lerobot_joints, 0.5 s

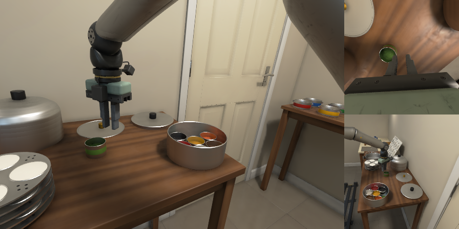R joints -37 36 -17 80 11 65 69, 570 261 105, 0 0 -100, -77 -64 1, 20. Torso joints 432. Camera 96 353 306, 80 -50 -33, -50 -86 7
{"j1.pos": -37.1, "j2.pos": 36.4, "j3.pos": -16.7, "j4.pos": 80.2, "j5.pos": 10.8, "j6.pos": 65.2, "j7.pos": 68.9, "grip.pos": 19, "t1.pos": 432.3}

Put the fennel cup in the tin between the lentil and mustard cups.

{"j1.pos": -37.5, "j2.pos": 44.1, "j3.pos": -15.7, "j4.pos": 69.9, "j5.pos": 11.8, "j6.pos": 67.5, "j7.pos": 71.5, "grip.pos": 19, "t1.pos": 432.4}
